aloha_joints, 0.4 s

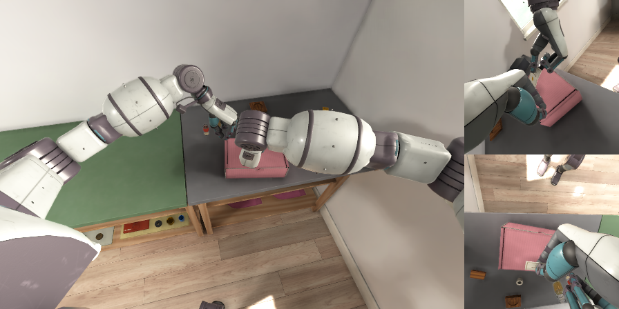R joints 78 26 -92 116 42 -83 -79, 597 48 151, 88 -2 -47, -46 19 -87, 0, tips 21 44 153, 26 59 153, 9 56 79. L joints 50 46 -45 101 83 -75 -48, 621 181 142, 4 4 -100, -9 99 4, 0, tips 21 -49 152, 26 -66 155, 9 -54 86. Torso joints 559. Base. Camera 114 18 711, 59 15 -79, 25 -97 0
[0.879, 0.804, -0.780, 1.760, 1.455, -1.304, -0.833, 0.00, 0.021, -0.049, 0.152, 0.026, -0.066, 0.155, 0.009, -0.054, 0.086, 1.358, 0.452, -1.607, 2.018, 0.737, -1.452, -1.386, 0.00, 0.021, 0.044, 0.153, 0.026, 0.059, 0.153, 0.009, 0.056, 0.079, 0.559, 0.000, 0.000, 0.000]

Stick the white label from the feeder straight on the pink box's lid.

[0.879, 0.804, -0.780, 1.760, 1.455, -1.304, -0.833, 0.00, 0.021, -0.051, 0.152, 0.026, -0.064, 0.155, 0.009, -0.054, 0.085, 1.361, 0.417, -1.633, 2.005, 0.714, -1.521, -1.354, 0.00, 0.025, 0.057, 0.149, 0.027, 0.052, 0.150, 0.009, 0.055, 0.078, 0.559, 0.000, 0.000, 0.000]
